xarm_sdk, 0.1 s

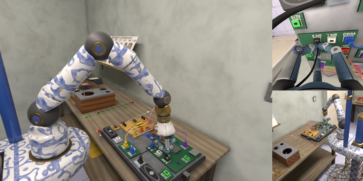R 487 -263 98, 6 -17 -98, 61 79 -10, 1, tips 0 -9 146, 8 5 147, -7 3 146. Base. Camera 17 -637 588, 57 75 -33, 80 -60 2
arm.set_servo_cartesian([487.2, -263.3, 97.9, -174.0, 8.6, 143.1])
arm.set_gripper_position(7)
arm.move_thumb(0.0, -8.7, 146.4)
arm.move_index(8.2, 4.8, 146.6)
arm.move_middle(-6.7, 3.3, 145.9)
base.move(0.0, 0.0, 0.0)

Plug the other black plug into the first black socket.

arm.set_servo_cartesian([486.1, -268.7, 95.5, -179.9, 4.2, 141.0])
arm.set_gripper_position(0)
arm.move_thumb(0.0, -5.8, 144.8)
arm.move_index(5.2, 2.8, 146.6)
arm.move_middle(-4.9, 3.2, 145.9)
base.move(-0.1, 0.0, 0.0)
